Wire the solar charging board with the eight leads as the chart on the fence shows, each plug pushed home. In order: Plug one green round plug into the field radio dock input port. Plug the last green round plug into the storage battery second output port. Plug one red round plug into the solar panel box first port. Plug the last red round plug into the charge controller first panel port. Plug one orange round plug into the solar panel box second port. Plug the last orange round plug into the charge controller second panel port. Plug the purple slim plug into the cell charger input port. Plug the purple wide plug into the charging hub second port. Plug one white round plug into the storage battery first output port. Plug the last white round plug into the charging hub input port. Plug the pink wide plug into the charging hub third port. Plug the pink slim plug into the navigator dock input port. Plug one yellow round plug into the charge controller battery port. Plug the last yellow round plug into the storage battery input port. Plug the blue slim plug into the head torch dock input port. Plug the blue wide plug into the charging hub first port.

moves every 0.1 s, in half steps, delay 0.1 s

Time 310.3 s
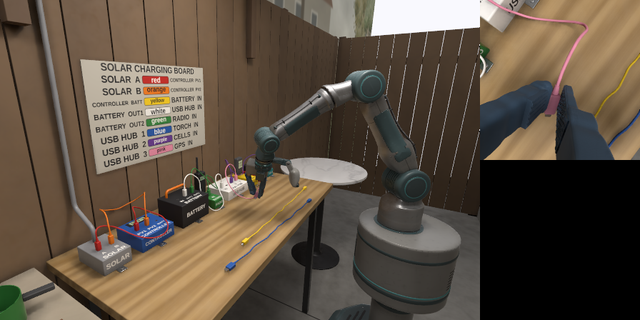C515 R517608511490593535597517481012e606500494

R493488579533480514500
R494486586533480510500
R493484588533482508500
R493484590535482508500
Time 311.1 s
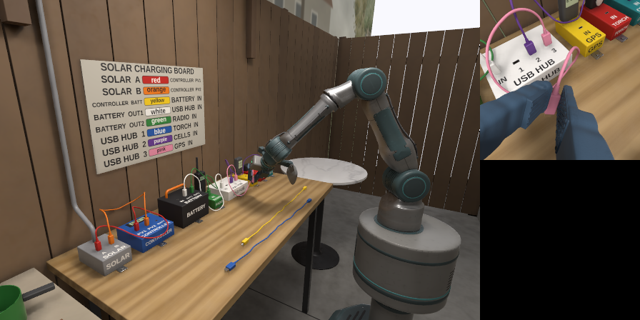C515 R514603546467567567594527519012e609498499

R493482594537486501500
R496482593539486501500
R496482591540488499500
R497482589540488499500
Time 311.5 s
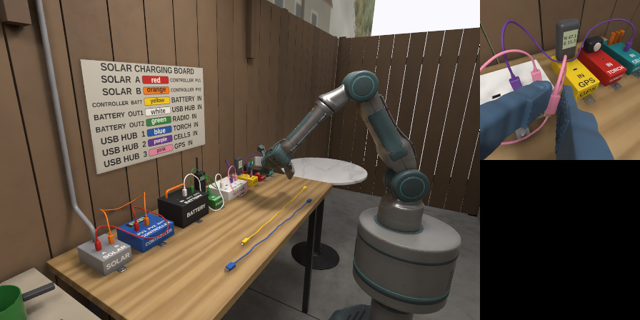C515 R513600562460551576592521534012e606500504

R495480588539488501500
R496482586539486503500
R495484582538486505500
R492492579536484506500
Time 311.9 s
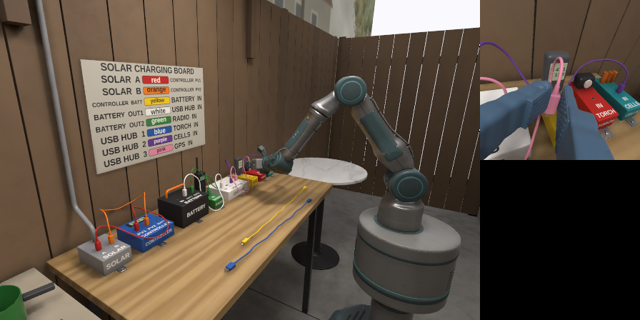C515 R511597582452527583587508548012e601504511

R487506571534482506500
R484540556525482501500
R481568536515484498500
R487554515507490498500
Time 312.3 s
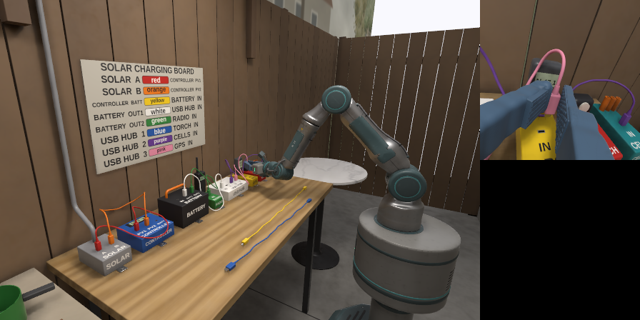C515 R509602596441510581581499559012e594513523

R497520503
R502496499
hold
R502498501
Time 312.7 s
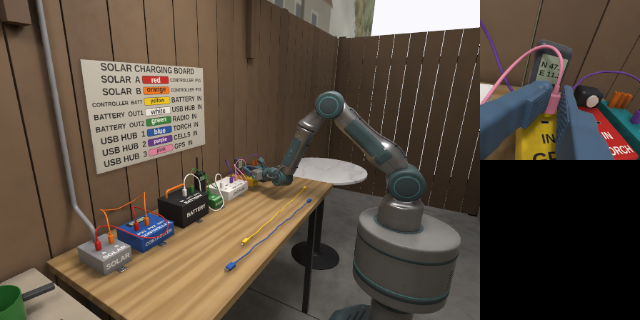C515 R507607597439508579579497561012e589518527

R502504501500498500500
R502510501500496500500
R504510501
R504506501
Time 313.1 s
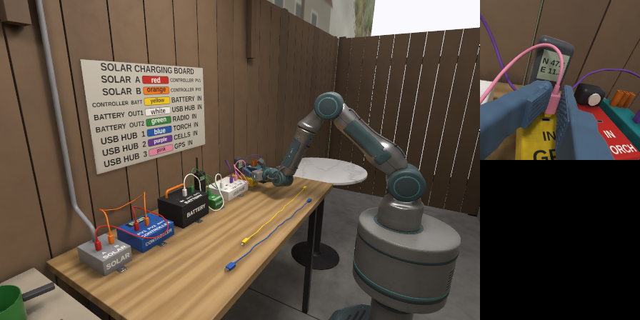C515 R507609597438509578578497563012e589519528

R502506499
R501508498
R502512499
R502520501
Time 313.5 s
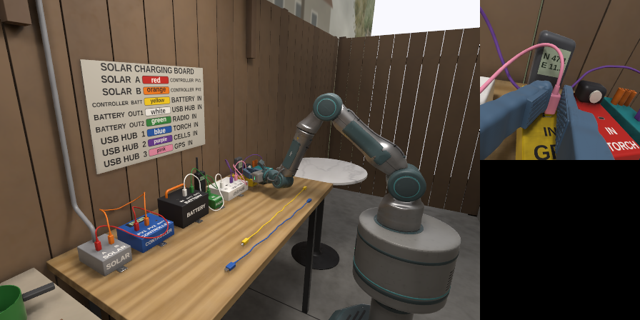C515 R507610597438508578578497563012e588520528

R502526501
R502526501
R502526501
hold
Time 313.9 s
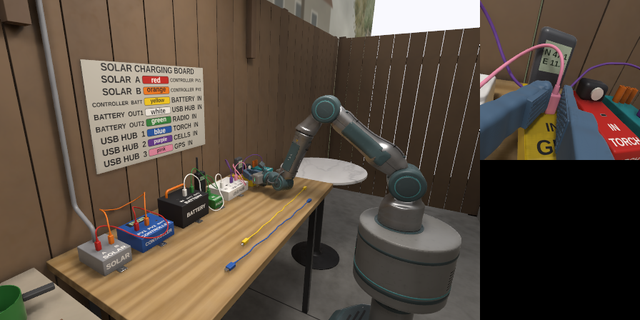C515 R507612597438506578578498563012e586522529

R501516502
R501506502
R502500501
R502496501
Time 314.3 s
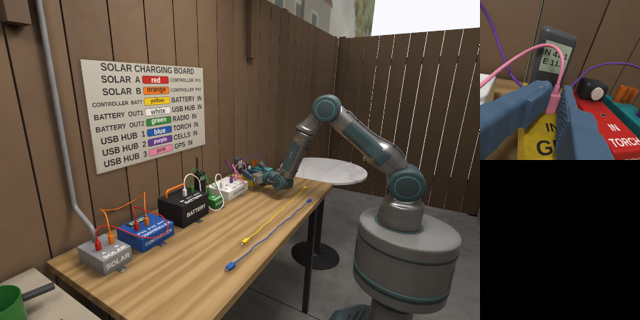C515 R507611597438508578578498563012e586522529

R502494501
hold
hold
R502494501500500500510
R502494501500500500506
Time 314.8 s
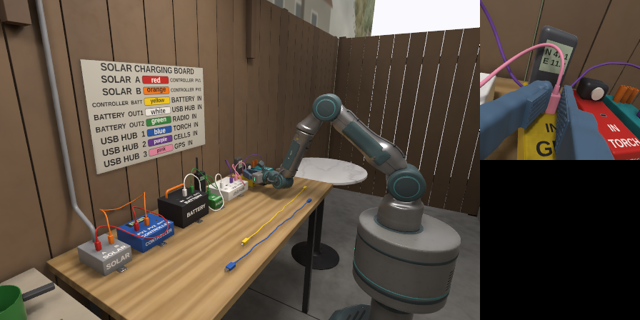C515 R507611597438509578578497563012e587521528

hold
hold
R502498499
hold
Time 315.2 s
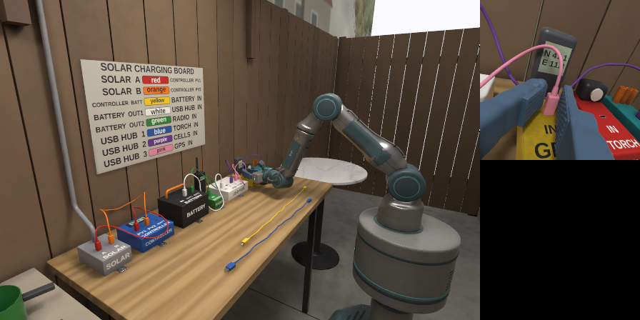C515 R507611597438509578578497563018e588520528

R507498496
R516494488
R525484478
R532474468
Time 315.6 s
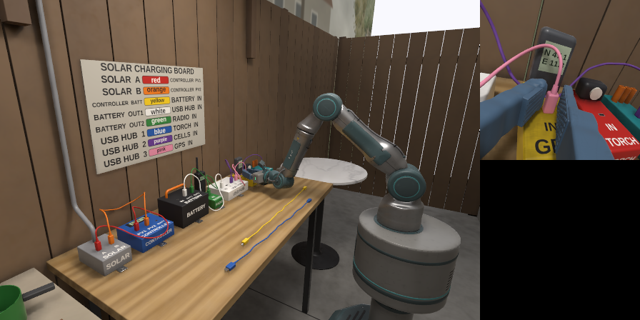C515 R508611596438509578578497563018e588520528

R535456460497504503500
R536432454494508505500
R526430439488512505504
R513450418479516502500
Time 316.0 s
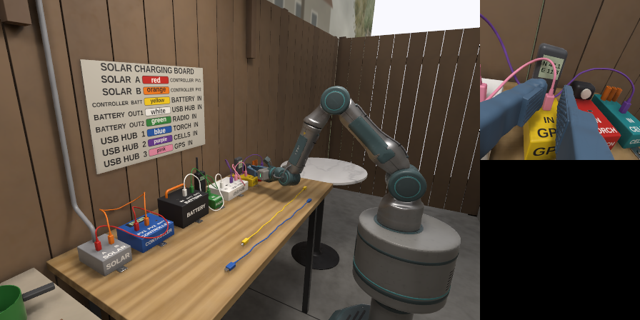C515 R515603588439510579579499561018e594511521

R500480400470516502500
R492494391466516501500
R490502391466514503500
R488502390463512504500
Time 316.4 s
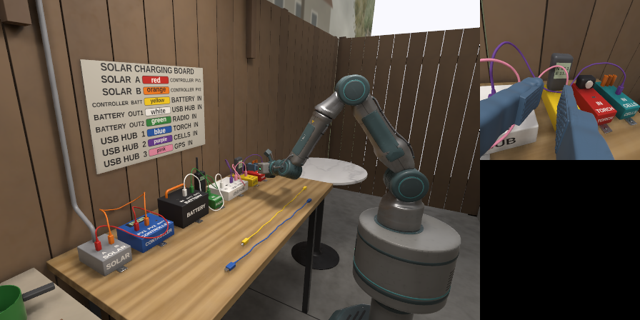C515 R516596572447521582585510553022e602503507

R488502390463512506500
R488502390463512506500
R490502393463514506500
R489502395463514506500
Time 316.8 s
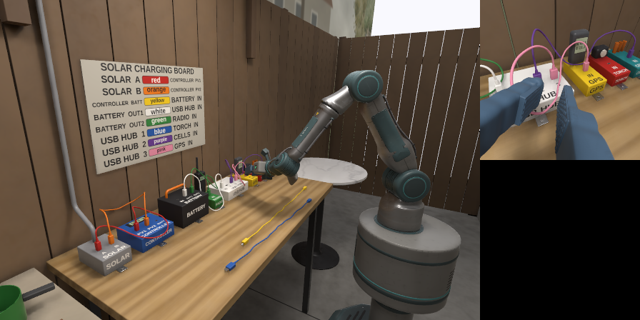C515 R512597546454541579589526538022e606500496

R490502397463516504500
R490502399463516504500
R489502401463518504500
R491502404464518502500
